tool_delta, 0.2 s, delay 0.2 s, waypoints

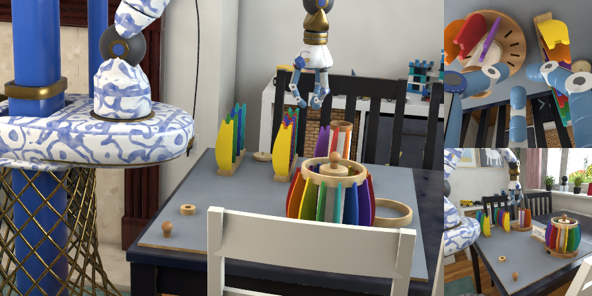R 240 418 1773, 1 100 1, -52 0 86, 20, tips 0 -19 146, 15 9 147, -15 9 146. Base. Camera 640, 1 29 96, 100 -4 0

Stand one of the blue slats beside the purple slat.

R533616498499501541500t500500500i500500500m500500500 B500500500
